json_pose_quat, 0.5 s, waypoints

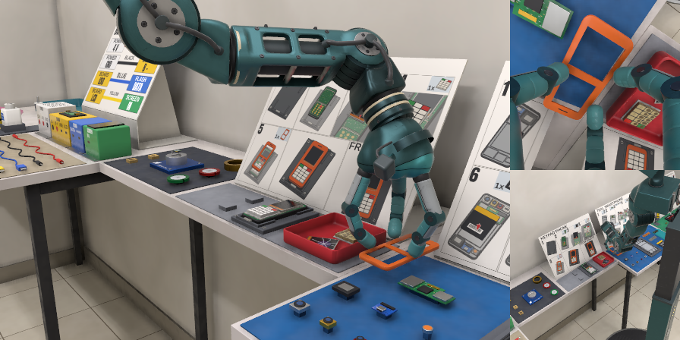R 370 -346 40, 0 0 -100, 35 94 0, 47, tips 0 -37 153, 25 15 151, -25 15 151. Base. Camera -263 -535 310, 81 52 -26, 53 -85 -2
{"arm": {"position": [0.370, -0.346, 0.040], "rotation": [0.001, 0.180, 0.984, 0.001], "gripper": 0.047, "thumb": [0.000, -0.037, 0.153], "index": [0.025, 0.015, 0.151], "middle": [-0.025, 0.015, 0.151]}, "base": [0.000, 0.000, 0.000]}

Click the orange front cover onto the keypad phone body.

{"arm": {"position": [0.435, -0.160, 0.057], "rotation": [0.001, 0.171, 0.985, -0.009], "gripper": 0.033, "thumb": [0.000, -0.027, 0.150], "index": [0.020, 0.011, 0.149], "middle": [-0.019, 0.011, 0.149]}}
